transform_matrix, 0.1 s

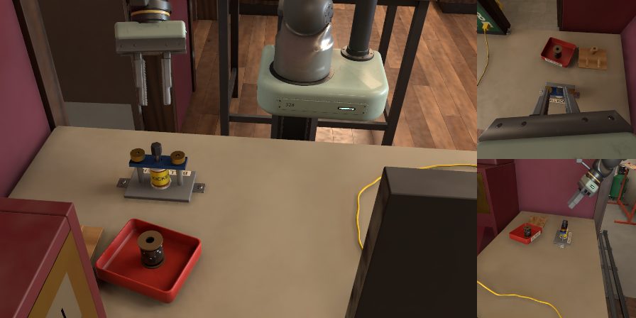R 495 -252 179, 56 11 -82, 21 -98 1, 27. Camera 1155 -41 601, -77 -8 -63, -11 99 1
matrix: 0.803 0.207 0.559 0.495 0.174 -0.978 0.113 -0.252 0.570 0.006 -0.822 0.179; gripper: 0.027

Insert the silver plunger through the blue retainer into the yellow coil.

matrix: 0.807 0.227 0.546 0.492 0.186 -0.974 0.131 -0.252 0.561 -0.004 -0.828 0.185; gripper: 0.067
